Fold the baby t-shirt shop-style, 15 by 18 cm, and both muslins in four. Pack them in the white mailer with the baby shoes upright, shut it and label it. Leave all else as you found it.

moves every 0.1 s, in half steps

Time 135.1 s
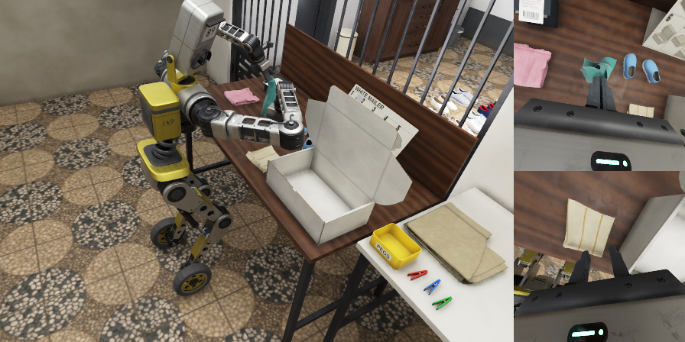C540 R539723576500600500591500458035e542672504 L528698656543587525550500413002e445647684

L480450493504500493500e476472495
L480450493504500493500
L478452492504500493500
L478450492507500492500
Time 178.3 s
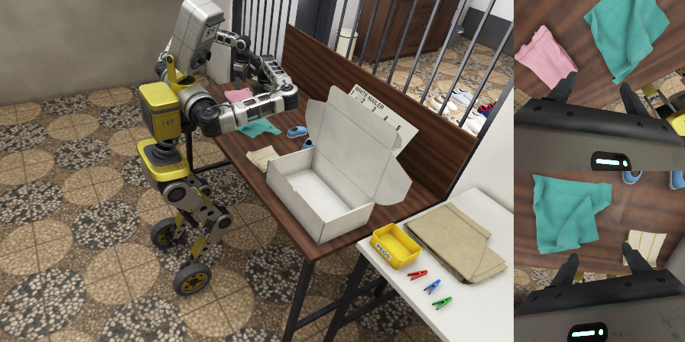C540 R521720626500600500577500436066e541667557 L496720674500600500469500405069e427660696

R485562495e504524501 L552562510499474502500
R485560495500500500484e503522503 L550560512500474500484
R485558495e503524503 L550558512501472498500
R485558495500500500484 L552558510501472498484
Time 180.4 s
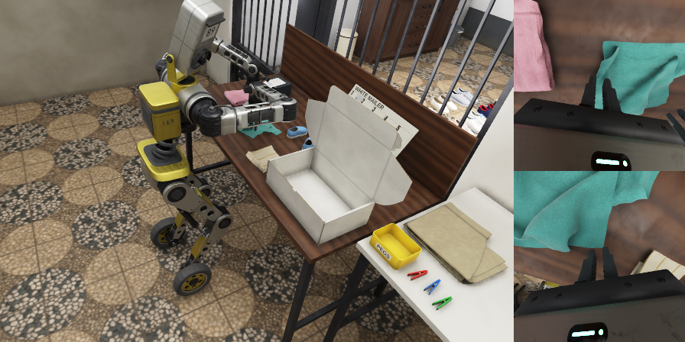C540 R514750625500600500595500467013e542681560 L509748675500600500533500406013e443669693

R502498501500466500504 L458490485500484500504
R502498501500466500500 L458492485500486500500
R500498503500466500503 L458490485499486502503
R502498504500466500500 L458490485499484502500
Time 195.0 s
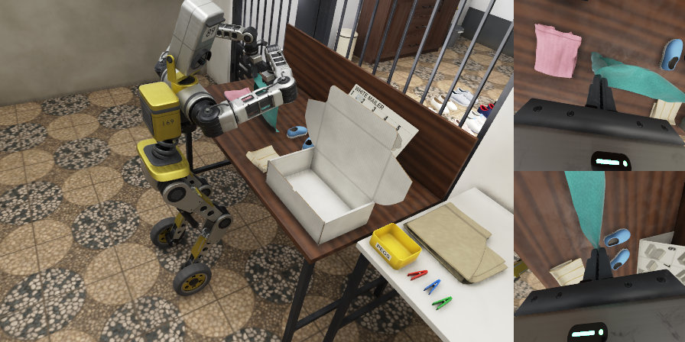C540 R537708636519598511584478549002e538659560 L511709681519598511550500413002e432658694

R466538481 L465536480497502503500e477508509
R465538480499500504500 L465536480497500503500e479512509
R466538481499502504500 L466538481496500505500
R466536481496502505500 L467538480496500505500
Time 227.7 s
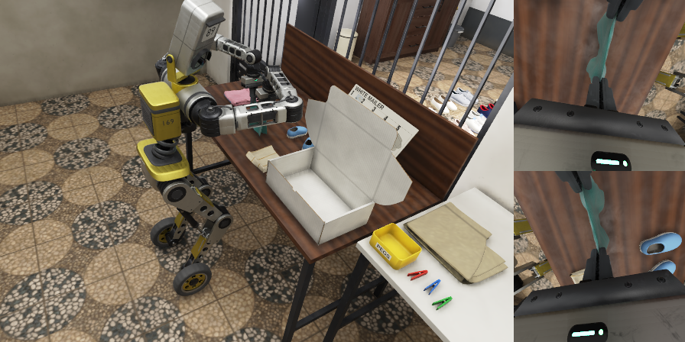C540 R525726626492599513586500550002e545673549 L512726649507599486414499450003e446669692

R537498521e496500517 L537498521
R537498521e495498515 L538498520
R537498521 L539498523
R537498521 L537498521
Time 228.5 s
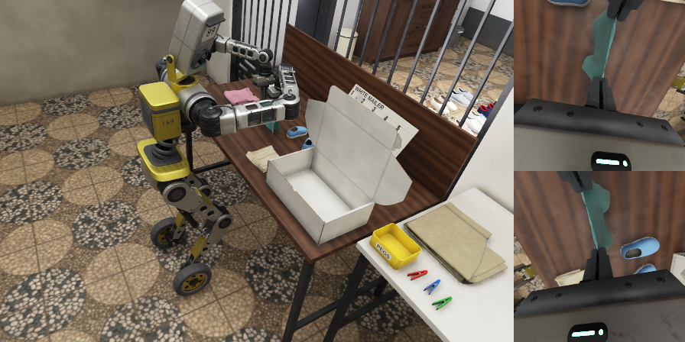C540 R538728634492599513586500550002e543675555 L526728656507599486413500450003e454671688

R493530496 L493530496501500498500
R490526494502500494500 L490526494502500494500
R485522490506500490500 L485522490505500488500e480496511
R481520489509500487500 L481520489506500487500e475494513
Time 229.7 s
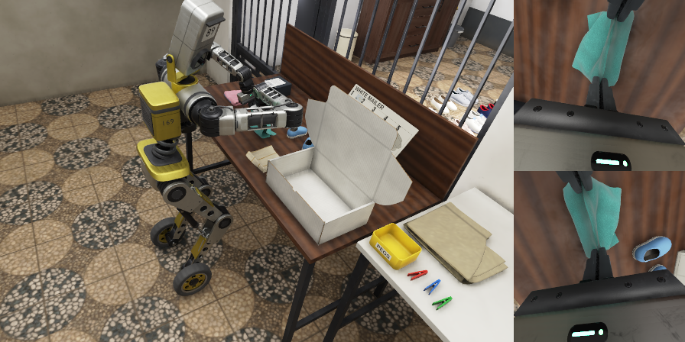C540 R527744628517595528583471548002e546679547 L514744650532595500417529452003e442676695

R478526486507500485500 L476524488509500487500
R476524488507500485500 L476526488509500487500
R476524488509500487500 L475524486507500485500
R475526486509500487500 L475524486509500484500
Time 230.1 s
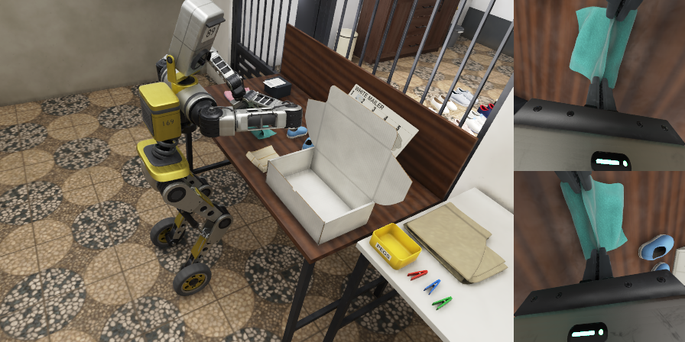C540 R522749625527590534579459546002e545681548 L509749647542590506421540454003e440680696

R476524485507500485500 L476526488510500485500
R478524486507500485500 L476526488509500487500
R478524486507500485500 L476524488507500485500
R475520486510500482500 L475518486510500482500
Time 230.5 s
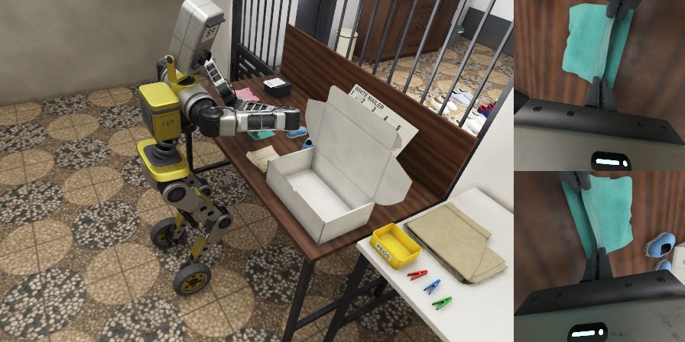C540 R517754622535585539575449543002e545686551 L504754644551585512425550457003e439686696

R473516485510502479500 L473514485511500481500
R472512484510502479500 L472512484511500481500
R475510483510500482500 L473512485510500482500
R485508490506500490500 L487506491508500488500
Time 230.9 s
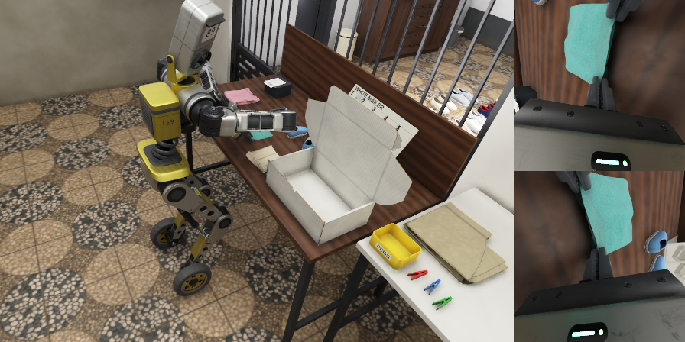C540 R511757618548575546566435538003e542693557 L498757640563575519434565462003e439695695

L497502497
hold
hold
R500498500500500500510 L500498500500500500510
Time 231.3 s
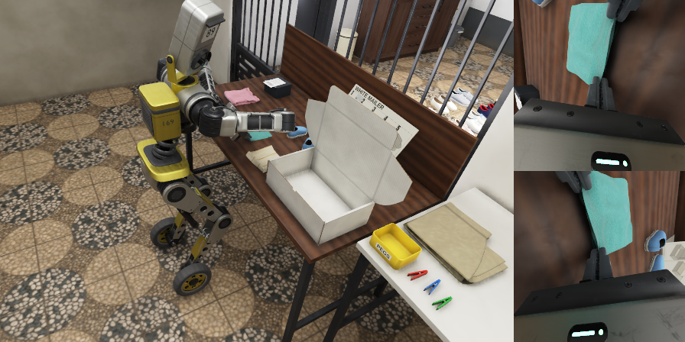C540 R510758618549574546565433537003e541693558 L497758640565574520436567463003e439696694

R500496500500500500507 L500498500500500500507e502494501
R498496499 L497496500e500494500
R498498499500500500505 Le500496500
R497498500 L498498499500500500504
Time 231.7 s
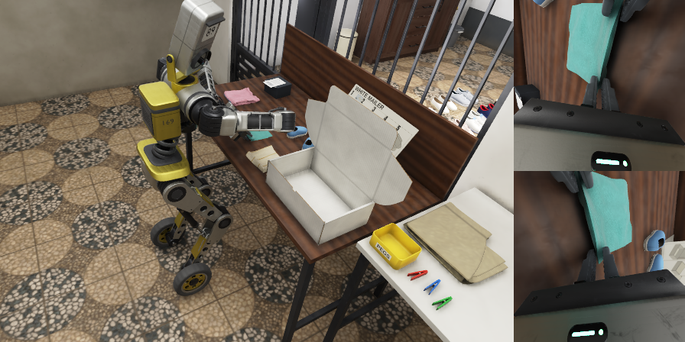C540 R510757618549574546565433537014e541693558 L497757640565574520436567463011e439695694

R497496500 L498496499500500500505
R491494495 L491494495
R485494490499498502500 L485494493499500502500
R481494489 L488496492
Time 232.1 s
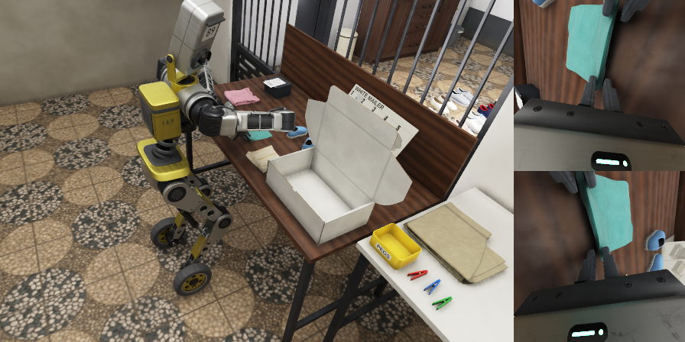C540 R507756616549574546565434538014e541693558 L495756639564574519435566462015e439695694

R484494491499500502500 L492498493499500502500
R488496495
hold
hold
L500500500
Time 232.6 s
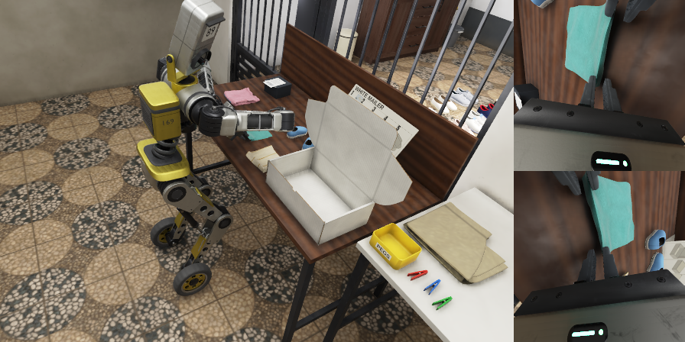C540 R505755615548575546565435538014e541693559 L494756638564574519435566462015e439695694

R501498498500500503503 L500498500499500502503
R503488500495500509500 L503488503495500509500
R503478500490502518505 L503476503490500518500
R502472501487500521500 L500470503489500522500
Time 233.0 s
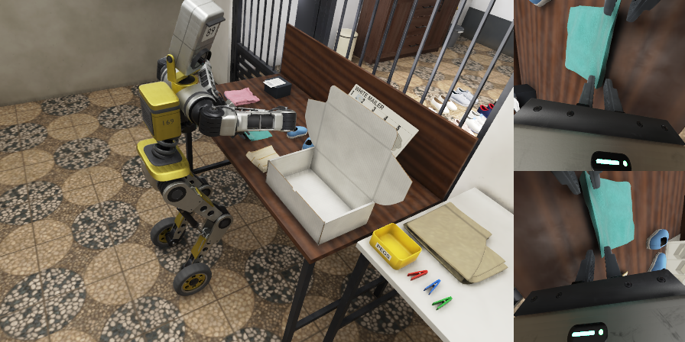C540 R506753615545578544568439540019e542691556 L494754638560578517432562460018e438691695

R503470500487500521503 L497468500489502522504
R503472500489500522500e509470474 L499466502487502521500
R503472500490502521504e511468475 L498468506487498521504
R511470499490512518500e506478484 L497470519490494521500
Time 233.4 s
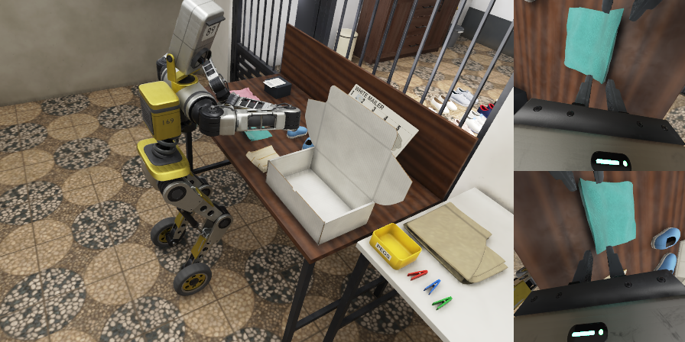C540 R506747615531588536577455544026e545684551 L494747639547588509423546456026e436682697

R521470500491522516504e505486485 L494472534493488518504
R526472501491526516500e505484488 L492472540494486516500
R527472502491528516504 L492472540494486516504
R526472501493528515500 L493472542494486516500e470474504
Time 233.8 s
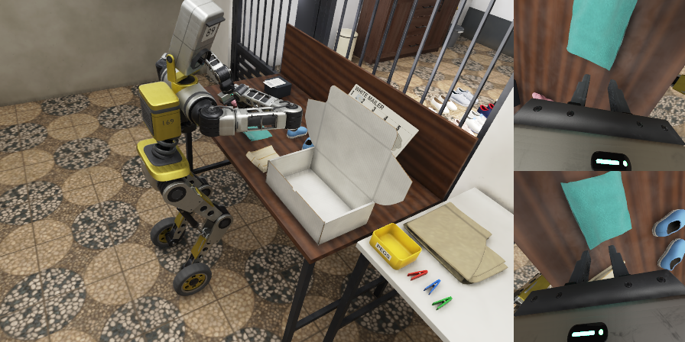C540 R511740615523594524590470531034e545681548 L492740647533594507422531446034e429676698

R523472501493526515504 L493472542496486517504
R523470501491526516500 L492472540496486517500
R526470501490526515504 L493472542494486516504
R526472501490526515500 L493472542494486516500
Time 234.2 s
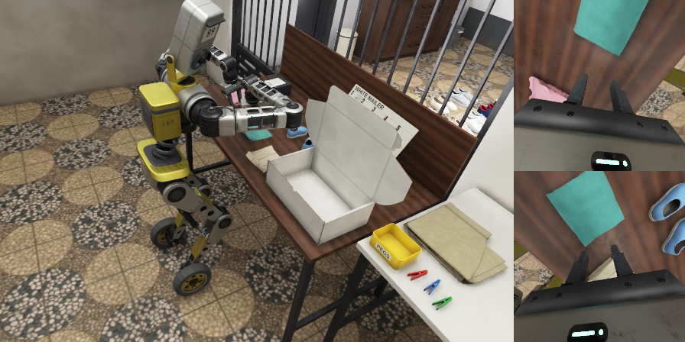C540 R517733616516598513597482514042e546679547 L491733656520598505425519436042e424672699

R524472503493528515504 L493470542496486517504
R524472503493528515500 L493470542496486517500
R524470503491526513504 L493470539494486516504
R523470501490526515500 L493470539494486516500
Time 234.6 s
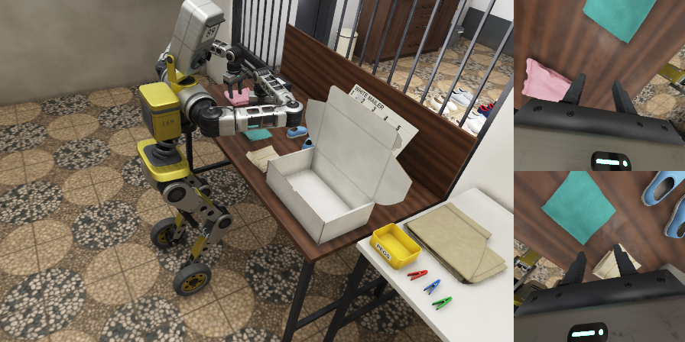C540 R522727616506600504600494494050e546677547 L489727665507600502431507428050e422670699

R520474501493524515500 L493474536494486516500
R514484502495516509500 L496484523496492510500
hold
R500500500500500500500
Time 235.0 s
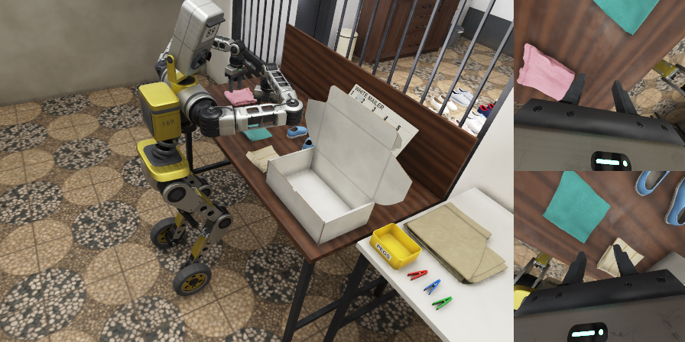C540 R525723616499600500598501482050e545676548 L488723670499600499435499424050e422669698

hold
R498498496 L499502504500500500497
R494484479500506500500 L495518527500506500500
R488470458500512500500 L491534550500512500497e472512505
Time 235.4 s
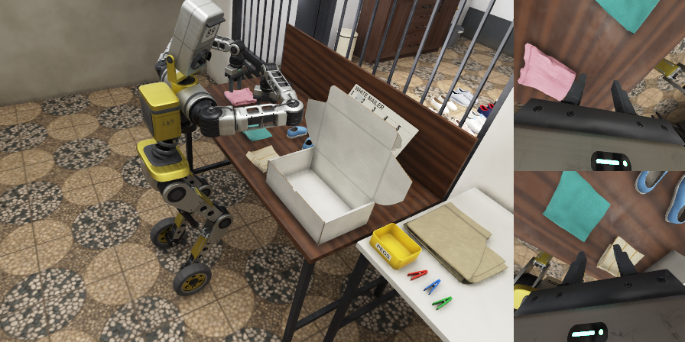C540 R524722614499600500598501481050e546675546 L488724673499600500434499425047e420670699

R486464449500516500500 L489540562500514500500
R485462447500516500500 L488540563501516498497
R486464449500516500500 L488540563501516498500
R486464449500514500500 L488540563500514500497
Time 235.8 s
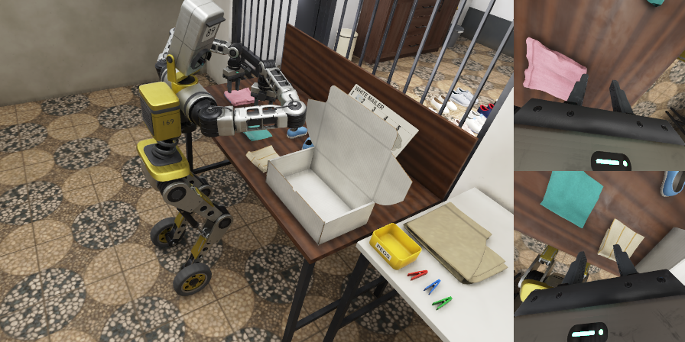C540 R522714605500600501596501470050e547671536 L485732685500600500426500432041e414674699

R486464449499514502500e497474458 L490540563500514500500
R485462450497516500500e497474458 L490540563502516501497
R485462450498516499500 L488538563502516501500
R486464449500514500500 L488538563501516498497
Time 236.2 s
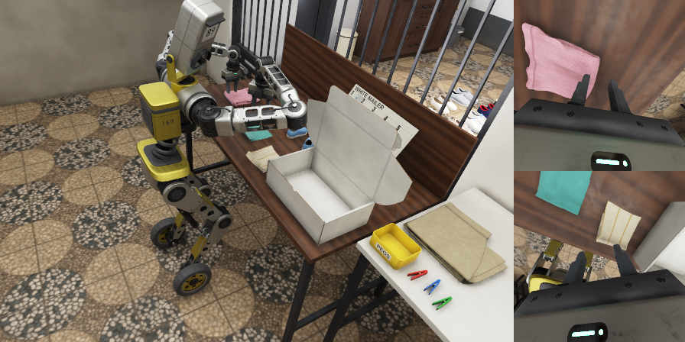C540 R518705592500600500591500458050e546666527 L482742700499600500418499442035e411677700

R486464449499514502500 L489540562501514498500
R487466451499514502500 L490536557500514500500
R491480471500510500500 L494522534
R498494490 L498508511
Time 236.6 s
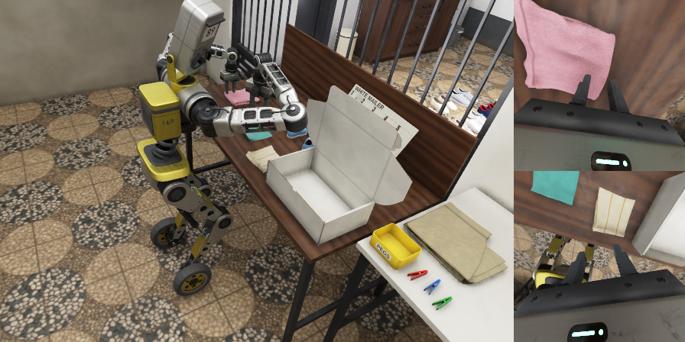C540 R516699583500600501587501450050e544663519 L480749711499600499413499450032e411680700

hold
hold
R500500500
hold
L501504498
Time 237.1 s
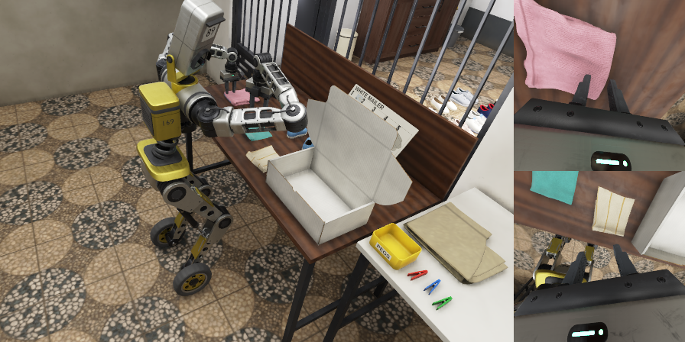C540 R516699582500600500586500450050e544663519 L480749712500600500413499450032e411680700

L500516497
L500526497
L498528499e504502498
L500526500e504502501
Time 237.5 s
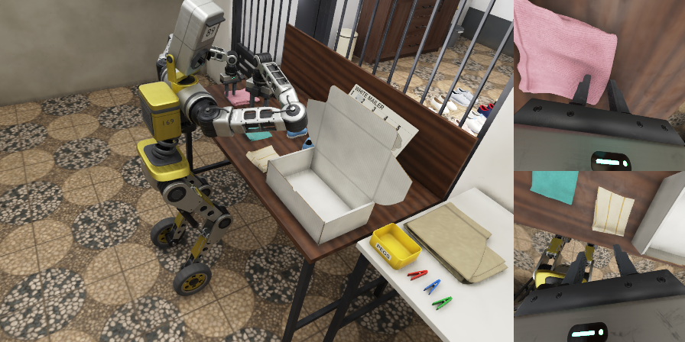C540 R516698582500600500586500450050e544663519 L480754711499600500413499450032e411681700

L500526497e506504502
L500522497
L501514498
L500512500
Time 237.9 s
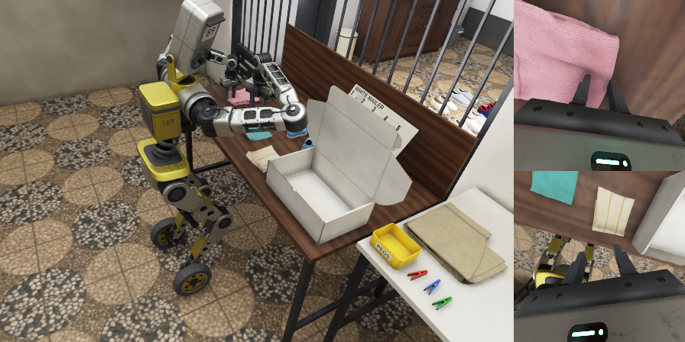C540 R516699582500600500586500450050e544663519 L480758711500600500413500450032e412682700

L500512500
L500510500
hold
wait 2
L498510499499500502497
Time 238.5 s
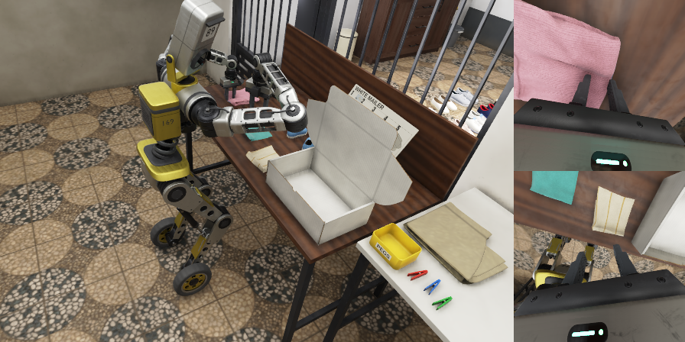C540 R516699582500600500586500450050e544663519 L480759711500600500413500450032e413682700

hold
L498510499499500502496
hold
L497510500499502502495
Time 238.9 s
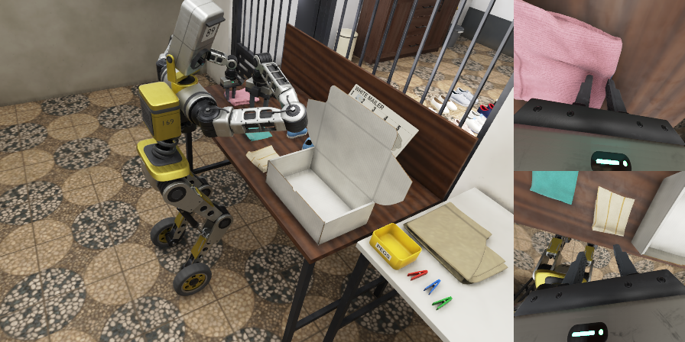C540 R516699582500600500586500450050e544663519 L481759711500600501413501450025e413682700

hold
L498510499497500503495
L500510500
L497510500499500502495
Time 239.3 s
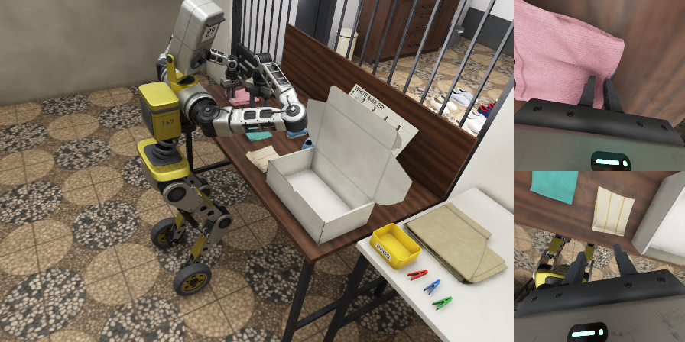C540 R516699582500600500586500450050e544663519 L481759711500600501413500450017e413682700

L497510500
L497510500499500502497
hold
L497510500497500503497
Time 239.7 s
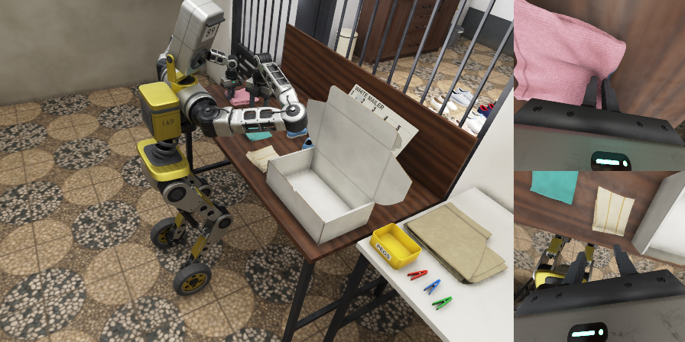C540 R516699582500600500586500450050e544663519 L481759712501600501413501451010e413682700

hold
L497508500499500502504
hold
hold
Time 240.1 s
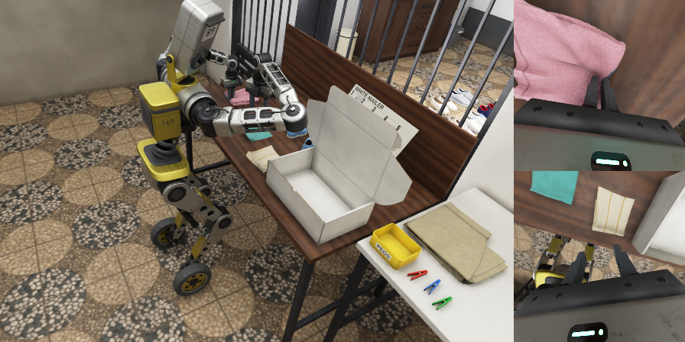C540 R516699582500600500586500450050e544663519 L481759712500600500413500451008e413682700

L500502500500500500500
hold
hold
hold
hold
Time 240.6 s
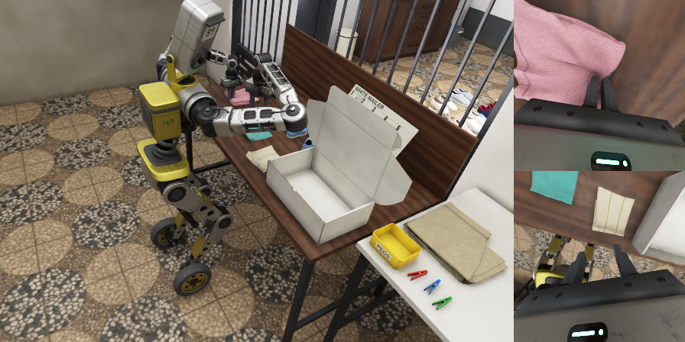C540 R516699582500600500586500450050e544663519 L481759712500600500413501451008e413682700

L502504501500500500503
L502504501500500500495
L502506501500500500495
hold
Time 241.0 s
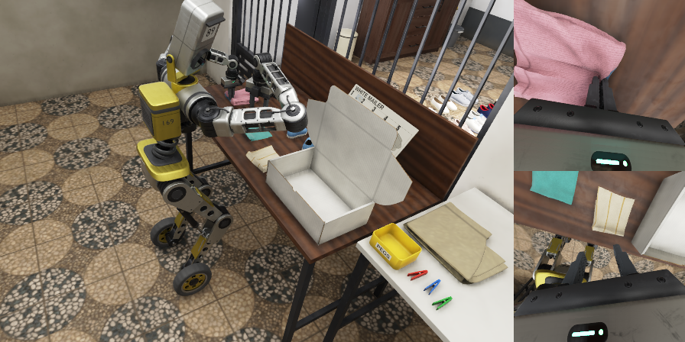C540 R516699582500600500586500450050e544663519 L482759712501600501413501451004e414682700

hold
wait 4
L502494501499500502500
L503484503
L503478503
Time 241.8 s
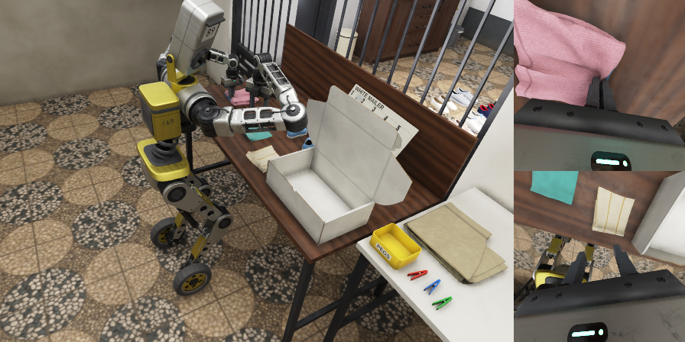C540 R516699582500600500586500450050e544663519 L482757712500600500413500450003e414682700

L503474503
L503474503
L503474503
L504474501
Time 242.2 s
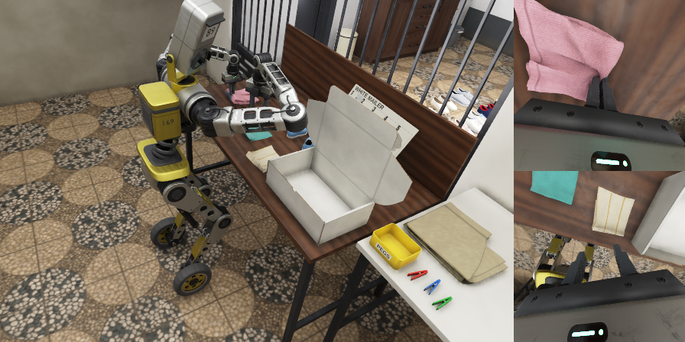C540 R516699582500600500586500450050e544663519 L483752712500600500413500451003e413680700

L504474501
L509470505
L512466508
L515464507
